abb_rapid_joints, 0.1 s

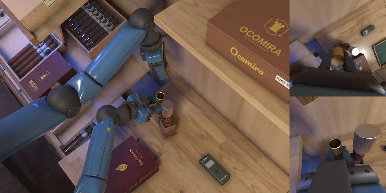R joints -42 51 41 -57 -55 68, 741 178 112, 89 -12 -43, -13 -99 0, 29. L joints 2 74 40 13 -107 143, 774 195 255, 14 -21 -97, -64 -77 7, 36. Torso joints 641. Camera 301 -408 1269, 30 46 -83, 78 -63 -7
T_ROB_R: MoveAbsJ [-42.3,50.9,41.2,-56.7,-55.4,68.0], vmax, fine, tool0;
T_ROB_R: g_MoveTo 29.3;
T_ROB_L: MoveAbsJ [2.2,74.3,40.4,12.9,-106.6,143.1], vmax, fine, tool0;
T_ROB_L: g_MoveTo 36.2;
Set_torso [640.6];

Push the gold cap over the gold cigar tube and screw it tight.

T_ROB_R: MoveAbsJ [-42.3,51.4,38.9,-57.7,-54.4,69.8], vmax, fine, tool0;
T_ROB_R: g_MoveTo 20.0;
T_ROB_L: MoveAbsJ [2.3,71.1,40.9,14.4,-108.9,145.7], vmax, fine, tool0;
T_ROB_L: g_MoveTo 27.0;
